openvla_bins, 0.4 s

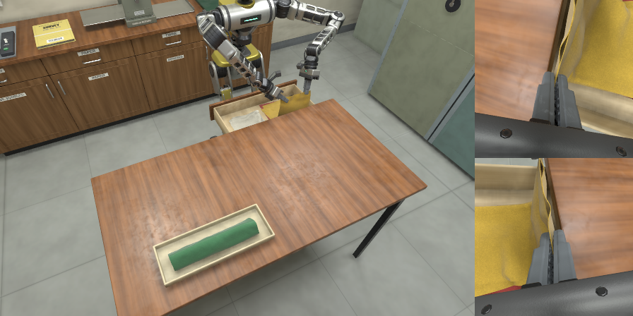R 250 -301 1548, 76 37 54, 40 39 -83, 2. L 363 -350 1576, -9 91 40, -40 -40 83, 2. Base. Camera 1845, 1 -65 -76

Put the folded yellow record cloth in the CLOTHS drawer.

130 139 135 125 128 127 3 130 139 135 124 128 128 1 128 128 128
